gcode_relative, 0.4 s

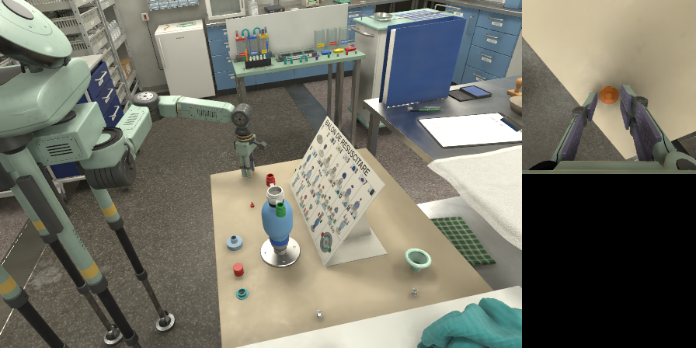R 645 252 27, 0 0 -100, -54 -84 0, 38. Base. Camera 575 -864 767, 8 82 -57, 98 -17 -10

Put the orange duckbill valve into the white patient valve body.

G91 G1 X0.0 Y0.0 Z0.0 A0.0 B0.0 C0.0 S11.3
